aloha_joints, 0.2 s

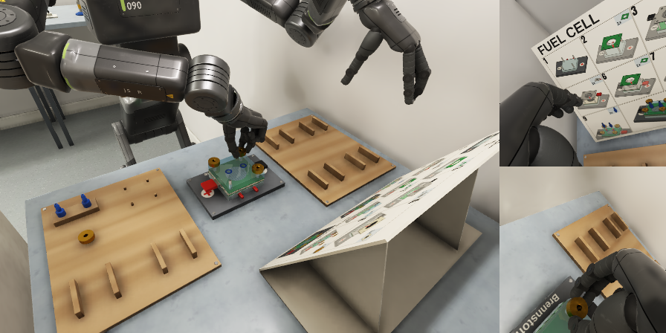R joints 77 18 -91 75 111 -60 -61, 448 35 61, 0 0 -100, -32 95 0, 17, tips 13 31 124, 25 62 126, 6 63 125, -10 41 63, -21 39 57. L joints 66 23 -37 82 25 -100 44, 618 224 235, 0 -1 -100, -94 -33 0, 96, tips 15 12 123, 21 -106 124, 4 -106 125, -13 -107 122, -28 -105 102. Torso joints 357. Base. Camera 889 -249 446, -63 45 -64, 56 83 3
[1.154, 0.409, -0.645, 1.425, 0.443, -1.747, 0.768, 1.00, 0.015, 0.012, 0.123, 0.021, -0.106, 0.124, 0.004, -0.106, 0.125, -0.013, -0.107, 0.122, -0.028, -0.105, 0.102, 1.340, 0.310, -1.590, 1.317, 1.931, -1.047, -1.061, 0.17, 0.013, 0.031, 0.124, 0.025, 0.062, 0.126, 0.006, 0.063, 0.125, -0.010, 0.041, 0.063, -0.021, 0.039, 0.057, 0.357, 0.000, 0.000, 0.000]

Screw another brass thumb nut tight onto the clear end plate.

[1.158, 0.408, -0.644, 1.424, 0.443, -1.749, 0.767, 1.00, 0.015, 0.012, 0.123, 0.021, -0.106, 0.124, 0.004, -0.106, 0.125, -0.013, -0.106, 0.122, -0.028, -0.105, 0.102, 1.415, 0.401, -1.721, 1.527, 1.740, -0.753, -0.520, 0.02, 0.018, 0.047, 0.119, 0.022, 0.051, 0.123, 0.006, 0.054, 0.122, -0.010, 0.041, 0.061, -0.020, 0.039, 0.056, 0.355, 0.000, 0.000, 0.000]
